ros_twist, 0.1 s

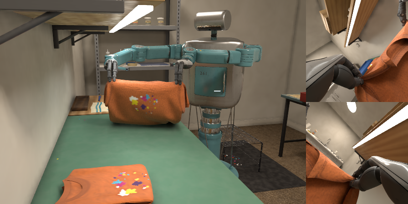R 790 -332 247, 63 33 -70, 62 32 72, 0, tips 17 36 125, 23 51 126, 3 49 125. L 693 -58 238, 55 4 -83, -83 -7 -55, 0, tips 15 -37 125, 21 -52 126, 5 -49 125. Base. Camera 1740 232 414, -90 -35 -24, -36 93 0

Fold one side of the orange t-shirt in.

right_twist: {linear: {x: 0.032, y: 0.009, z: -0.021}, angular: {x: -0.02, y: 0.10, z: 0.01}}
right_gripper: {position: 0.000}
right_thumb: {thumb_x: 0.000, thumb_y: 0.000, thumb_z: 0.000}
right_index: {index_x: 0.000, index_y: 0.000, index_z: 0.000}
right_middle: {middle_x: 0.000, middle_y: 0.000, middle_z: 0.000}
left_twist: {linear: {x: 0.035, y: -0.002, z: -0.031}, angular: {x: 0.00, y: 0.00, z: 0.00}}
left_gripper: {position: 0.000}
left_thumb: {thumb_x: 0.000, thumb_y: 0.000, thumb_z: 0.000}
left_index: {index_x: 0.000, index_y: 0.000, index_z: 0.000}
left_middle: {middle_x: 0.000, middle_y: 0.000, middle_z: 0.000}
cmd_vel: {linear: {x: 0.000, y: 0.000}, angular: {z: 0.00}}
